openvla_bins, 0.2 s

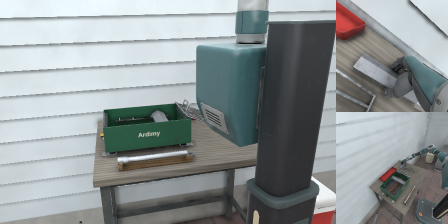R 338 18 1435, -6 94 33, -25 -33 91, 65, tips 15 6 125, 21 86 126, 4 87 125, -12 87 122, -28 90 109. Base. Camera 1284, -3 -95 -32

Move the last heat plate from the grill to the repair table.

128 118 125 128 128 128 180 128 128 128 128 128 128 128 128 128 128 128 128 128 128 128 128 128 128
